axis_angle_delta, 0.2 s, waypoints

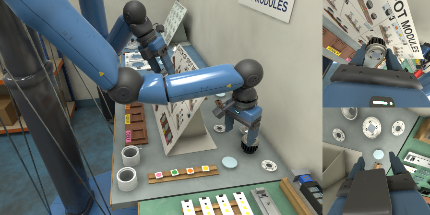R 613 -111 116, 7 9 -99, 67 -74 -2, 74. L 359 65 247, 41 -2 -91, 74 -57 35, 57. Base. Camera 445 -697 605, -11 82 -56, 99 11 -4

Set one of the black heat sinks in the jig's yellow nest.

right position: 3.3 3.3 -1.1; rotation: 0.31 -0.61 0.73 3.5
left position: -3.8 0.6 -4.2; rotation: 0.21 0.59 -0.78 13.1; gripper: 5.1
base: 0.0 0.0 0.0
